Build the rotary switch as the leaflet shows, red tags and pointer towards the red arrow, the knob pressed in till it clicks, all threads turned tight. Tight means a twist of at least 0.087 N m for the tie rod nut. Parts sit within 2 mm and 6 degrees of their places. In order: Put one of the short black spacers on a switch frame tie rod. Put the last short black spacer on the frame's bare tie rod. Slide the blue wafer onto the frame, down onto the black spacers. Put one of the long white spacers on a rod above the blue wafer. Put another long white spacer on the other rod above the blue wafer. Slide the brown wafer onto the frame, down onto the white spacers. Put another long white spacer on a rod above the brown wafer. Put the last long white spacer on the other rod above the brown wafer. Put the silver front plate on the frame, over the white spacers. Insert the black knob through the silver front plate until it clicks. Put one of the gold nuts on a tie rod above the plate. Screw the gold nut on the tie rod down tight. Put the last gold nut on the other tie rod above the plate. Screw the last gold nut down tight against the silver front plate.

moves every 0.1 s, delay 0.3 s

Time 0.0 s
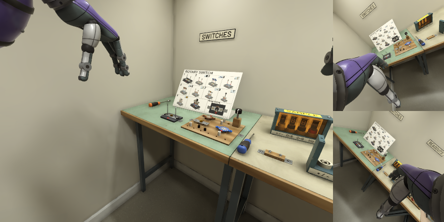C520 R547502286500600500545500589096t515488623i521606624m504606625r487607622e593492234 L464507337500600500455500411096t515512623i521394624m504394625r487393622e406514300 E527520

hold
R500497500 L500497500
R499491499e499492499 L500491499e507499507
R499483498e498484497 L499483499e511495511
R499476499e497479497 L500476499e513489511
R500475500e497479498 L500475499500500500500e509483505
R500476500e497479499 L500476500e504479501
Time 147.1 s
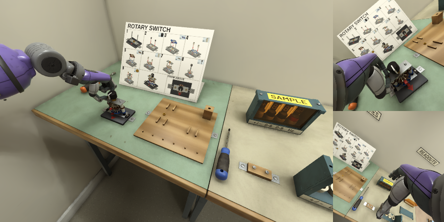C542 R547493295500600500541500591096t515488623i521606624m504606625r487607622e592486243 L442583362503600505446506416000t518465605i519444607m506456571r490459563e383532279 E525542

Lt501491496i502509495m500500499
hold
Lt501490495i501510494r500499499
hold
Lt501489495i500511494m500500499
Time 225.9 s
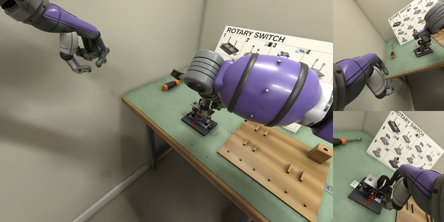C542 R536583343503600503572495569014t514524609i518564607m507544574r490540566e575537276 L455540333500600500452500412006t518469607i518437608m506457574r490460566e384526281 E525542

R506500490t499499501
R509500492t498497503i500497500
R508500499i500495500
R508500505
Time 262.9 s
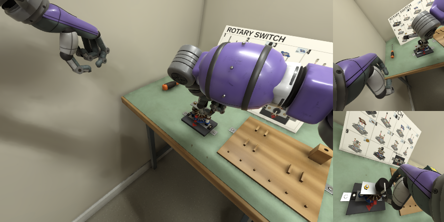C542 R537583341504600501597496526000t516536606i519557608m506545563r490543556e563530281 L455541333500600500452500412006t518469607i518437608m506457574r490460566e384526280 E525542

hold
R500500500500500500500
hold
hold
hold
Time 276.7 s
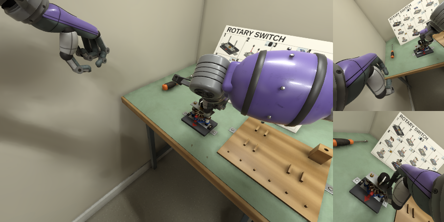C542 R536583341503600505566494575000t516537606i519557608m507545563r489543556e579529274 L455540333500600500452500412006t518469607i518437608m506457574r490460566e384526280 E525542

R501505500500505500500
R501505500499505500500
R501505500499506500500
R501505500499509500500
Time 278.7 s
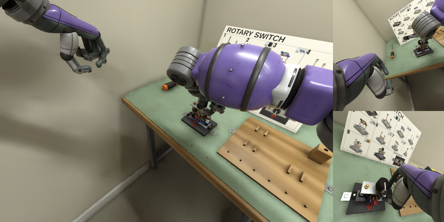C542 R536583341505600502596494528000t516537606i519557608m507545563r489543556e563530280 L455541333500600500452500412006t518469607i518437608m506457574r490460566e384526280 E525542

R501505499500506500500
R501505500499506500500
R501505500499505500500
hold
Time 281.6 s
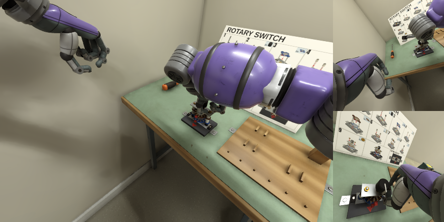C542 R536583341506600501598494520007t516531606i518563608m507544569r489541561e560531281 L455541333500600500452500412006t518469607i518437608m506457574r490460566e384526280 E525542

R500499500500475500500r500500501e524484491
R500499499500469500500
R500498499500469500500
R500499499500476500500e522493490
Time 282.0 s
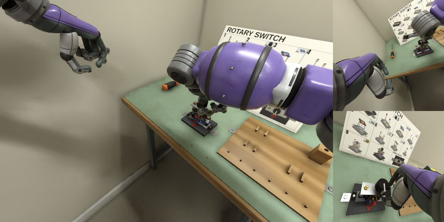C542 R536582341505600502594495533007t517531606i518563608m506544573r490540565e563530280 L455541333500600500452500412006t518469607i518437608m506457574r490460566e384526280 E525542

R500500500500485500500
R499500500500493500500
hold
hold
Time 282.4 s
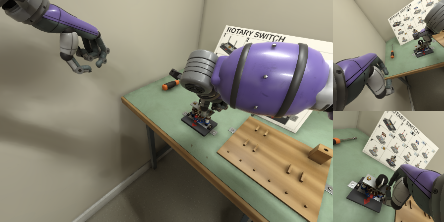C542 R536582340504600504575494565007t517531606i518563608m506543574r490540566e574525276 L455541333500600500452500412006t518469607i518437608m506457574r490460566e384526280 E525542

R501500500499499501500
R501500500499494501500
R501501501500487500500
R501502501500476500500
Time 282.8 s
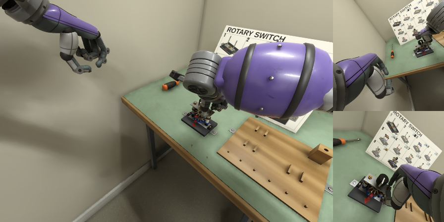C542 R536582340504600504573494568007t517531606i518563608m506543574r490540566e575524275 L455541333500600500452500412006t518469607i518437608m506457574r490460566e384526280 E525542

R501502501500468500500e526499484
R502502501500466501500
R502501502500469501500
R501503501500478501500
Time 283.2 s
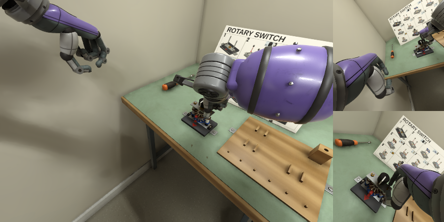C542 R537582341503600504554495584007t517531606i518563608m506543574r490540566e580525273 L455541333500600500452500412006t518469607i518437608m506457574r490460566e384526280 E525542

R500503500500487501500
R500503500
R500503500500499500500
hold
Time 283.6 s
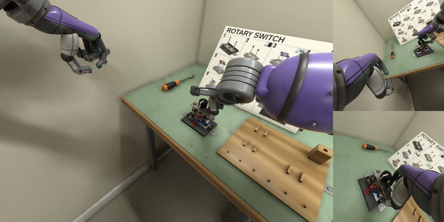C542 R537583341501600504520495598007t517531606i518563608m506543574r490540566e589526267 L455541333500600500452500412006t518469607i518437608m506457574r490460566e384526280 E525542

hold
R500504500t500502501i500497500
R500505500t500505501i501495500
hold
Ri500495500
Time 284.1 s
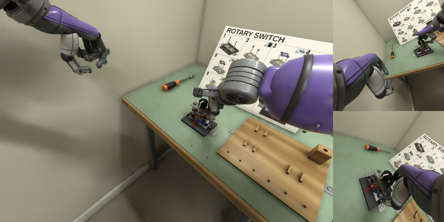C542 R537584342500600505515495599006t517531606i518563608m506543574r490540566e591526266 L455541333500600500452500412006t518469607i518437608m506457574r490460566e384526280 E525542

Rt500497500i500495500
Ri500495500
Rt501503498i501495497m500500499
R500505499t500503499i500499499m500500498r500500499
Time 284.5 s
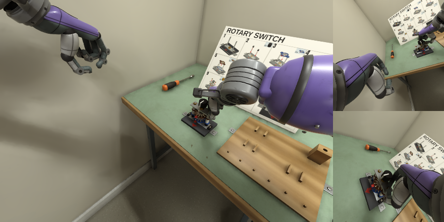C542 R537584342500600505515495599000t517535606i519558608m506543574r490540566e591527266 L455541333500600500452500412006t518469607i518437608m506457574r490460566e384526280 E525542

Rt500505499i500499499r500500498
Rt501504499i501497499m500500498
Rt501504499i501496499r500500498
hold
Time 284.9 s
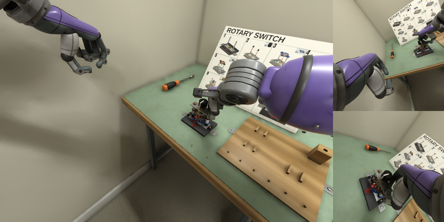C542 R537584342500600505515495599000t517535605i519556607m506544573r490540565e591527266 L455541333500600500452500412006t518469607i518437608m506457574r490460566e384526280 E525542

Rt501505499i501495498m500500499
Rt501506498i501493497r500500499
hold
Rt501507497m500500499
Rt501508497i501492496r500501499
hold
Rt501509496i501491495m500500499
hold
R500505500499506500500t502511495i502489494e495498504
R501505500499511500500
R501505500499514499500
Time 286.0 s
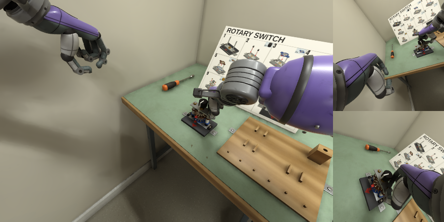C542 R537584342500600505515495599000t517535605i519556607m506544570r490541562e591527266 L455541333500600500452500412006t518469607i518437608m506457574r490460566e384526280 E525542

R500505500499514500500t502512494i502488493m500500499r500500499
R500505500500515500500
R500505500500514500500t503514493i502487492
R500505500499511499500
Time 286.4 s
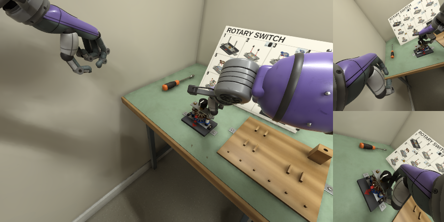C542 R537584341501600505529495596000t517535605i519556607m506544569r490541562e589526268 L455541333500600500452500412006t518469607i518437608m506457574r490460566e384526280 E525542

R501505500499508500500t504515492i502486491m500500499r500500499
R501505500499506500500
R501505500499506500500t505516491i503484490
R501505500499506500500
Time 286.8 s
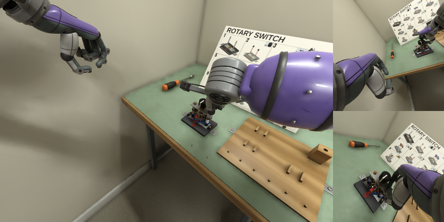C542 R537584341502600505543495590000t515535605i519556607m506544568r490541561e585526270 L455541333500600500452500412006t518469607i518437608m506457574r490460566e384526280 E525542

R501505500499506500500t505517490m500500499
R501505500500505500500e494498504
R501505500500506499500t506519489i504483488e495498503
R501505500499506499500
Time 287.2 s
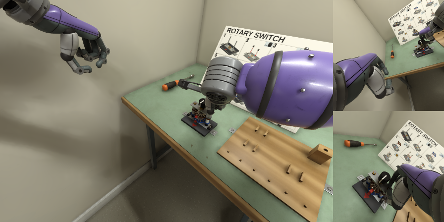C542 R537583341502600504549495587000t515535606i519556608m506544568r490541560e583526271 L455541333500600500452500412006t518469607i518437608m506457574r490460566e384526280 E525542

R501505500499506500500i504482488r500501499
R501505500499506500500t506520488i504481487
R501505500499506500500
R500505500499509500500t506521487i504480486m500501499
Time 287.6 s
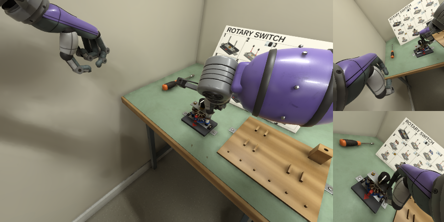C542 R537583341502600504554495584000t515535606i519556608m506544567r490541560e582525272 L455540333500600500452500412006t518469607i518437608m506457574r490460566e384526280 E525542

R500505500500512500500
R500505500500515500500t506522486i504479485r500500499
R500505500499515500500t507523485
R500505500499515499500
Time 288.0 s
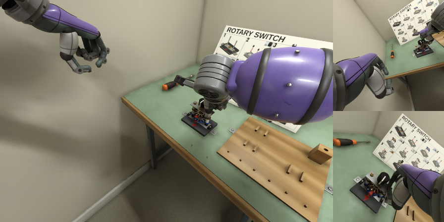C542 R537583341502600504562495578000t515535606i519556608m506544566r490542559e580525273 L455541333500600500452500412006t518469607i518437608m506457574r490460566e384526280 E525542

R501505500499515499500t509524484i505478483m500500499
R500505500499514500500
R500505500500514500500t509525483e487502506
R500505500500514500500e485501507
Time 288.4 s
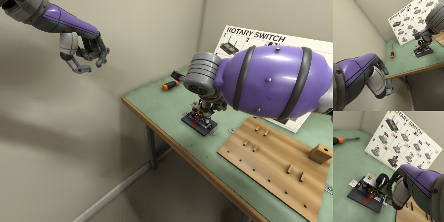C542 R537583341503600503574495567000t514535606i519556608m506545566r490542558e575526276 L455541333500600500452500412006t518469607i518437608m506457574r490460566e384526280 E525542

R500505501500515499500t509526482i506477482r499500499
R499505501499515500500
R499505501499515500500
R499505502500514500500t509527480i506477481m500500499
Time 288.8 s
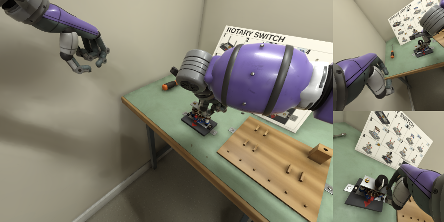C542 R537583341504600502587496550000t514536606i519556607m506545565r490542558e571527278 L455540333500600500452500412006t518469607i518437608m506457574r490460566e384526280 E525542

R499505502500513499500
R500505501500511499500t510528479i506476480
R500505502499508500500
R500505502499506500500t511528478i507475479r500501499
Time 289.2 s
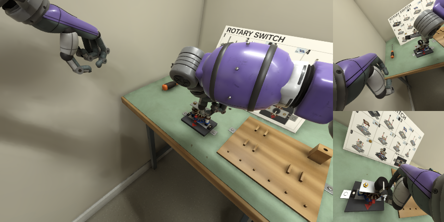C542 R537583341504600502595496532000t514536606i519555607m506545565r489542557e565528280 L455541333500600500452500412006t518469607i518437608m506457574r490460566e384526280 E525542

R500505502500505500500
R500505502500505500500t511529477i507474478m500500499
R500505502500505500500
R500505502500504500500t511530476i507474477
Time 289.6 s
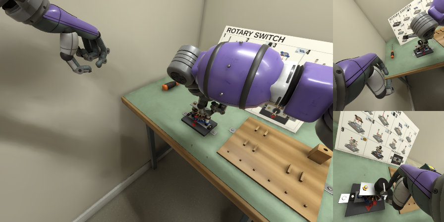C542 R537583340504600501597496524000t513536606i519556607m506545564r489542557e562529281 L455541333500600500452500412006t518469607i518437608m506457574r490460566e384526280 E525542

hold
R500505502
hold
R500501501500500500500
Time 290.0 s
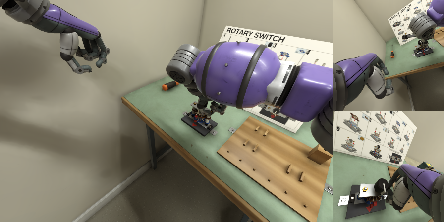C542 R537583340504600501598496519000t513536606i519556607m506545563r489543556e561530281 L455541333500600500452500412006t518469607i518437608m506457574r490460566e384526280 E525542

hold
hold
hold
R500500501500500500500
hold
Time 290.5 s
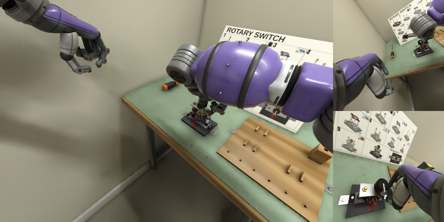C542 R537583340504600501598496519000t514537606i519556608m506545563r489543556e562529281 L455541333500600500452500412006t518469607i518437608m506457574r490460566e384526280 E525542

hold
Rt511529474r500500499
R500501501t511529476i507474478
Rt506516490i503486491
Rt499500500i500500501r500500501
Rt499499500i500501500r500500501
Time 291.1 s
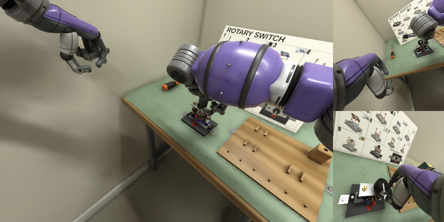C542 R537583340504600501598496520000t515537606i519556608m506545563r489543556e562529281 L455541333500600500452500412006t518469607i518437608m506457574r490460566e384526280 E525542

Rt499498500i500502500
Rt500497500i500503500
Rt500496500i499504500
Rt502494500i499507500m500499505r500498504
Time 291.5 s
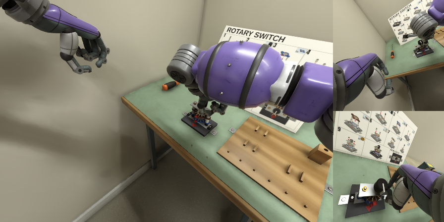C542 R537583340504600501598496520000t514536606i519556608m506545563r489543556e562529281 L455541333500600500452500412006t518469607i518437608m506457574r490460566e384526280 E525542

Rt503495500m500499507r501498506
Rt504497501i499505500m500499508r501497507
Rt504499501m500500506r500499505
R500499501t502503500i501496499m500500504r500499504
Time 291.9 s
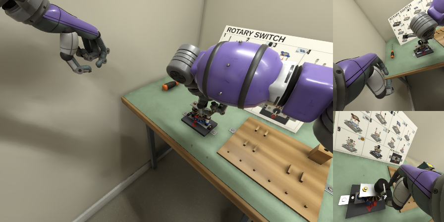C542 R537583340504600501598496519005t514532606i518560608m506544564r489543557e562529281 L455541333500600500452500412006t518469607i518437608m506457574r490460566e384526280 E525542

R500499502500499499500t501508497i502490496m500501500r500501500
R500498502499491499500t501514494i503485493m500500497r500500497
R500498500500480500500t501512494r500500497
R501498500500471500500t499496502i498507503m500500502r500500502
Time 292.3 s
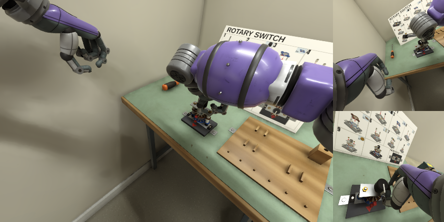C542 R537583340504600501598496519009t518530606i518564608m506543573r490540564e562529281 L455541333500600500452500412006t518469607i518437608m506457574r490460566e384526280 E525542

R501498500500468500500t499494502i498508504m500500502r500500504
R501498500500472500500t498493502i498510504m500500503e525491489
R500499499500481501500t499497501i499504501m500500502
R500500499500490500500i500500499
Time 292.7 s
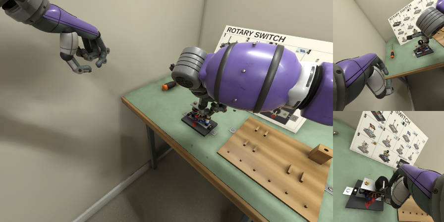C542 R536582341504600502587495548000t519535605i519557605m507543571r490540564e568528279 L455541333500600500452500412006t518469607i518437608m506457574r490460566e384526280 E525542

R499500500500496500500t500501500i500498500
Rt500501500
Ri500499500
hold
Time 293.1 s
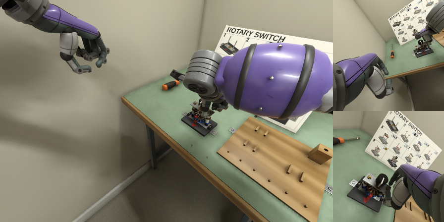C542 R536582340504600503573495568008t517530607i518564608m507543574r490540566e575526275 L455541333500600500452500412006t518469607i518437608m506457574r490460566e384526280 E525542

R501496500
R501489499
R501477499
R502465498
R506458489500499501500
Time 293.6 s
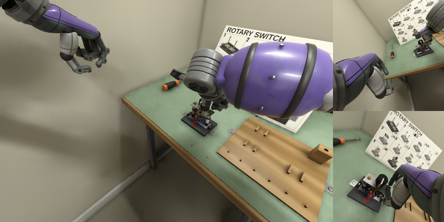C542 R537581340504600503573495568007t517531607i518563608m507543574r490540566e576525275 L455541333500600500452500412006t518469607i518437608m506457574r490460566e384526280 E525542

R511459475499497501500e522474482
R517464462499495501500
R521469452499494501500
R523473446498493501500e540483461
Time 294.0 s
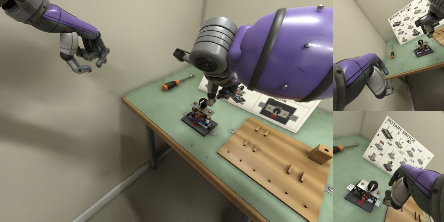C542 R538567337503600503572496569007t517531607i518563608m507543574r490540566e578519273 L455541333500600500452500412006t518469607i518437608m506457574r490460566e384526280 E525542

R523475446498493501500e536476455
R520478451498494501500e530480457
R517482458498495501500e524490463
R513486469498496501500e518495471
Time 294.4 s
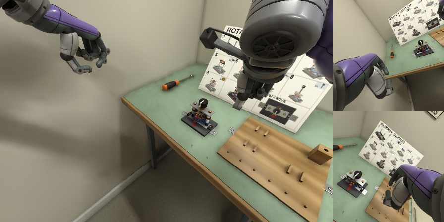C542 R547554317501600502566497575007t517531607i518563608m507543574r490540566e593511260 L455541333500600500452500412006t518469607i518437608m506457574r490460566e384526280 E525542

R508491481498497501500
R504495490
R502499496
hold
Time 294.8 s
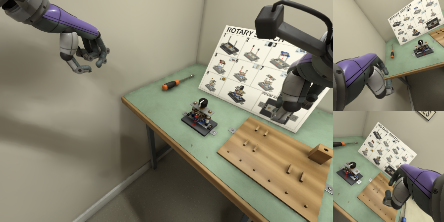C542 R553547302500600501561499580007t517531607i518563608m507543574r490540566e603505245 L455541333500600500452500412006t518469607i518437608m506457574r490460566e384526280 E525542

hold
hold
hold
hold
